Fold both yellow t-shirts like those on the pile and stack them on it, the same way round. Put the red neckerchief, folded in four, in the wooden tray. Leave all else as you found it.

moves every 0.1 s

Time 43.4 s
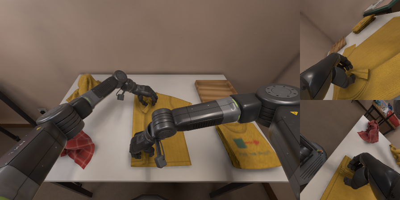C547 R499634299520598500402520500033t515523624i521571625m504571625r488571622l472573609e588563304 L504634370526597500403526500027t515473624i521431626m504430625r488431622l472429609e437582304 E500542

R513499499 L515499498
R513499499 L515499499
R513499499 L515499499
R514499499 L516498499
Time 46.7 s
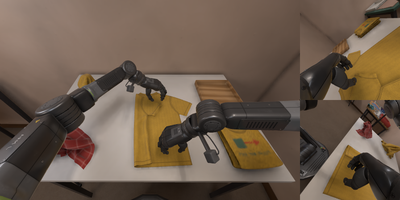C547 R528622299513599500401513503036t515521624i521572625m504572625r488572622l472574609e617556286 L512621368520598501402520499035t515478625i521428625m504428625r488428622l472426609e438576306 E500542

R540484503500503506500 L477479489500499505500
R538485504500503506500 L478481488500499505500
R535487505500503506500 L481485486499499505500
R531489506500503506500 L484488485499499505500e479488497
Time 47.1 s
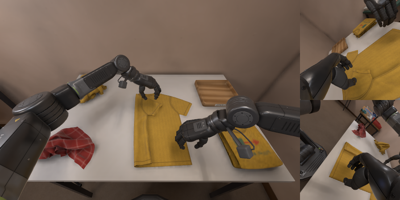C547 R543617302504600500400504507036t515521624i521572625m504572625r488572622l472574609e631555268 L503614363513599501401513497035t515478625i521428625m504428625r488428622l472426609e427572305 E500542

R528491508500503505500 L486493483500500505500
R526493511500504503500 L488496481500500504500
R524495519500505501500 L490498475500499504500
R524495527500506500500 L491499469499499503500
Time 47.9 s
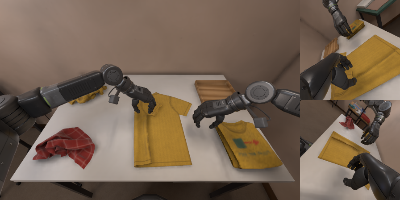C546 R562614324499600500402499522036t515521624i521572625m504572625r488572622l472574609e634554261 L496613339502600501400502495035t515478625i521428625m504428625r488428622l472426609e408568298 E500542

R508497540500506499500 L497499461e483493492
R504498537501506500500 L501499464499500501500
R500500534501505500500e488498521 L507500466499500501500
R498502533501505500500 L514502466
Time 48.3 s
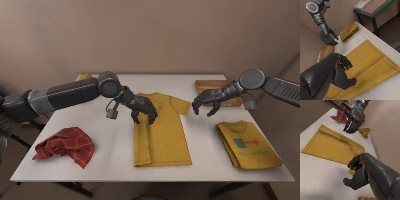C547 R563614339499600499404499529036t515521624i521572625m504572625r488572622l472574609e630554270 L498613324500600500400500495035t515478625i521428625m504428625r488428622l472426609e402566295 E500542

R496504532501505499500 L522504467
R496506532500505499500 L527506467
R495507531500505500500 L532507469
R495508530501505500500 L534508471
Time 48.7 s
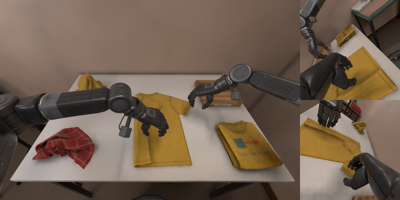C547 R562616351499600499406500535036t515521624i521572625m504572625r488572622l472574609e623556279 L508616313500600500400500495035t515478625i521428625m504428625r488428622l472426609e408567298 E500542

R494509528501506500500 L536509473
R494509525501505500500e484503518 L535509476
R494511523501505500500 L533511479
R494512521501504499500 L531513482
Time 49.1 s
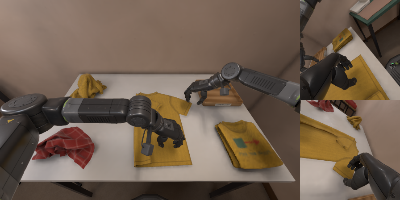C547 R560621363499600500409499542036t515521624i521572625m504572625r488572622l472574609e617557286 L524621303500600500400500495035t515478625i521428625m504428625r488428622l472426609e420571303 E500542

R493515518500504499500 L530516485e530511506
R492518517500504500500 L530520486
R493520514501504500500 L527520489
R494520511501503500500 L523519492
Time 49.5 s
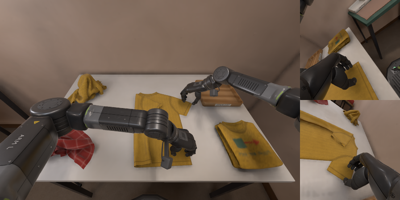C547 R557629370500600500412500547036t515521624i521572625m504572625r488572622l472574609e610562292 L535629298500600500400500495035t515478625i521428625m504428625r488428622l472426609e432577305 E500542

R495514507501502500500 L518515495
R495510505 L513511496
R497505502500501499500 L506505498
hold
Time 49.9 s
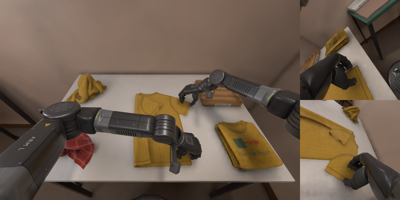C547 R556633372500600500413500548036t515521624i521572625m504572625r488572622l472574609e607565294 L540633297500600500400500495035t515478625i521428625m504428625r488428622l472426609e438581305 E500542

hold
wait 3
R499498499
hold
R499497499
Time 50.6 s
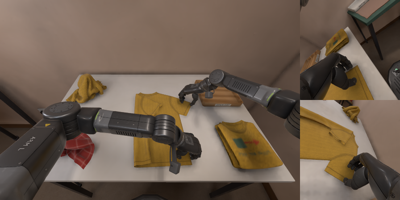C547 R556633372500600500413500549036t515521624i521572625m504572625r488572622l472574609e607565294 L540633297500600500400500495035t515478625i521428625m504428625r488428622l472426609e438581305 E500542

hold
hold
hold
R499502499 L499502499
R499505499 L499505499
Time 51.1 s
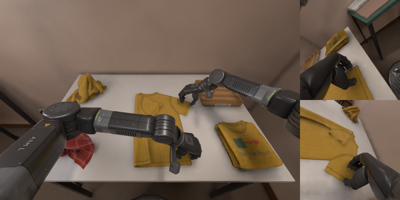C547 R556633372500600500413500549036t515521624i521572625m504572625r488572622l472574609e607565294 L540633297500600500400500495035t515478625i521428625m504428625r488428622l472426609e438581305 E500542

R499507499 L499507499
R499506500 L499506500
R498507499 L499507500
R498506499 L499506499
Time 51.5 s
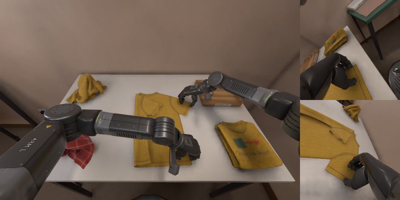C547 R556636372500600500413500549036t515521624i521572625m504572625r488572622l472574609e606567294 L540636297500600500400500495035t515478625i521428625m504428625r488428622l472426609e438583304 E500542

R499504499 L499504499
hold
Rt500501500
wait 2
R498500500t500505500i500495500m500495500r500494500l500495500 L498501499t500494500i500505500m500505500r500505500l500506500
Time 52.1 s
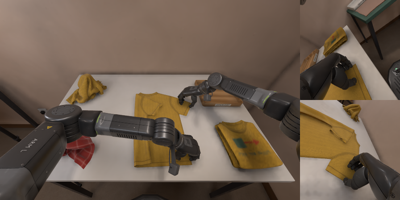C547 R556637372500600500413500549035t515522624i521572625m504572625r488572622l472574609e606567294 L540637297500600500400500495035t515479625i521428625m504428625r488428622l472426609e438583304 E500542

R497500500 L497501499
R497501500t500505500i500495500m500495500r500494500l500495500 L496501499i500505500m500505500r500505500
R497501500t500505500i500495500m500495500r500494500l501495500 L496501499t500495500i500506500m500505500r500505500l501505500
R497501500t500505500i500495500m500495500r500494500l501495500 L496501499t500495500i500505500m500505500r500505500l500505500
